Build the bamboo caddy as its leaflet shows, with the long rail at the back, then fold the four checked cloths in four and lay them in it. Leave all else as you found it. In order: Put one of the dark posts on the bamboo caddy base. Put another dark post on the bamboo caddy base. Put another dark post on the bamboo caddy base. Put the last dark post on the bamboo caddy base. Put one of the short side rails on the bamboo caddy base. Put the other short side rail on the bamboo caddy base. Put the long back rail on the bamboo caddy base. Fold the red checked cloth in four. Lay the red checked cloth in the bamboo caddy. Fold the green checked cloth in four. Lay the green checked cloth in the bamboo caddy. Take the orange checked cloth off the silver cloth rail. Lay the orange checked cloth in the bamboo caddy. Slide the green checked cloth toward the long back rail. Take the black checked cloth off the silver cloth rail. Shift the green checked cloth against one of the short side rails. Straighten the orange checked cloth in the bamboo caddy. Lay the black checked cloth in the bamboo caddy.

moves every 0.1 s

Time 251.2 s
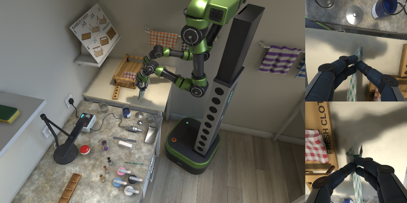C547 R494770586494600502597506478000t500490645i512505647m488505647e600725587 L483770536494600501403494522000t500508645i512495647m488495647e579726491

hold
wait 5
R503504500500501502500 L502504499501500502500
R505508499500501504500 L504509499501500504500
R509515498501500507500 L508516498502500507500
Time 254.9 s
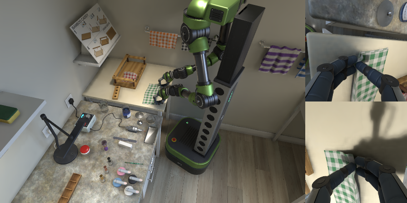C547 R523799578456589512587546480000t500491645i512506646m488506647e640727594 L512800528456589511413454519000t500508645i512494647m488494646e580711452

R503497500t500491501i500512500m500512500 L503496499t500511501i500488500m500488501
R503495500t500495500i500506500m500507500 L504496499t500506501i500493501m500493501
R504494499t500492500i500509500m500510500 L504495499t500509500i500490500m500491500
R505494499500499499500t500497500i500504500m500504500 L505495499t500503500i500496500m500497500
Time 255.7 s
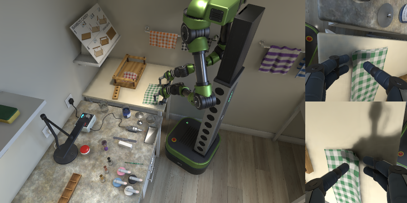C547 R526796577459590511588543480028t500477645i512522646m488522646e642727595 L515796527458590510412457519028t500523646i512478647m488478647e577710448

R503483500497500490500 L503483499497500490500
R500480501497500487500 L500480501497500487500
R495478501496500485500 L495478502497500485500
R492478502496500485500 L491476504497500485500
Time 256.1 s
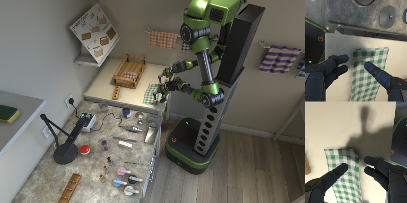C547 R527790577471595508593530479030t500476645i512523646m488523646e641727594 L515791527471596507407471520030t500524646i512477647m488477647e588709451

R489479502496500486500 L488477504497500487500
R489481503497499488500 L487480504498501490500
R491487502498499492500 L491486503498501493500
hold
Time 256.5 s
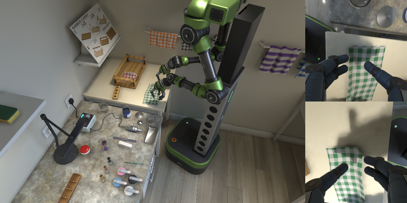C547 R523785578483598504596518478030t500476645i512523646m488523646e635728591 L512785528482598504404481521030t500524646i512477647m488477647e597711462

hold
L500499500
R501499500
hold
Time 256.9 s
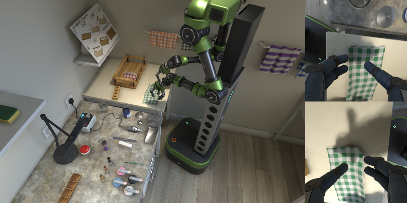C547 R523785578483599504596517478030t500476645i512523646m488523646e633728591 L511785528483598504404482522030t500524646i512477647m488477647e597711463

R500499500500501500500 L499499500
R499500498499504499500 L494495500501497499500
R497500497499507499500 L487490500501495498500
R494500494498513499500 L478483500501491497500
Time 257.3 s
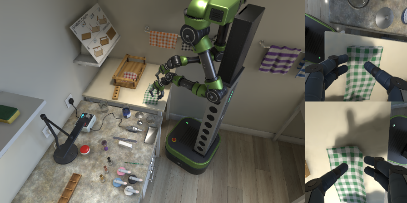C547 R523785578484599504595516474030t500476645i512523646m488523646e632728591 L509783528484599504403483518030t500524646i512477647m488477647e598712465

R492500493497517498500 L470478500501489497500
R490500492497520498500 L465475499501486496500
R490501492497521497500 L462474499501485496500
R489500491497522497500 L462475497502484496500
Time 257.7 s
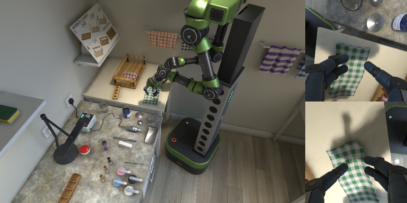C547 R520785575487599504589513457030t500476645i512523646m488523646e626728589 L500777528487599503401487506030t500524646i512477647m488477647e595717476

R489500491497522497500 L463477495503483496500t500501500i500499500m500499500
R490500490497522497500 L466480492503482497500
R490500491497522498500 L468483490504481498500t500501500i500498500m500498500
R490500491497522498500 L471485489504481499500
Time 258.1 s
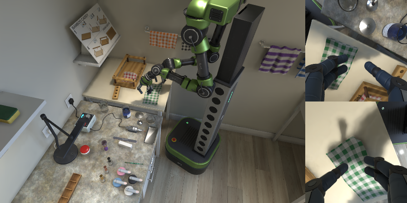C547 R516785572491600503575508435030t500476645i512523646m488523646e618728587 L488770526490599505402491485032t500525646i512476647m488476647e588722486

R490500491497522498500 L472487488504481499500t500501500
R491500490497521497500 L473488488504481500500
R491501490497521497500 L473488488504480500500t500501500i500499500m500499500
R491502489498522498500 L473488488504480500500
